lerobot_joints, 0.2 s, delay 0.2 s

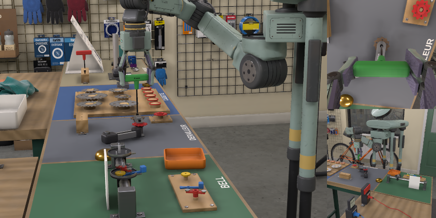R joints 54 114 -69 115 -59 98 134, 608 73 156, 0 0 -100, -92 -40 0, 73. Torso joints 610. Base. Camera 309 1680 452, 13 -96 -23, -99 -13 -1
{"j1.pos": 53.9, "j2.pos": 113.8, "j3.pos": -68.6, "j4.pos": 114.6, "j5.pos": -59.4, "j6.pos": 97.7, "j7.pos": 133.9, "grip.pos": 61, "t1.pos": 610.2, "forward.pos": 0.0, "left.pos": 0.0, "turn_left.pos": 0.0}

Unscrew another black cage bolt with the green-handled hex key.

{"j1.pos": 54.5, "j2.pos": 115.1, "j3.pos": -69.9, "j4.pos": 115.1, "j5.pos": -58.9, "j6.pos": 95.8, "j7.pos": 152.0, "grip.pos": 53, "t1.pos": 609.4, "forward.pos": 0.0, "left.pos": 0.0, "turn_left.pos": 0.0}
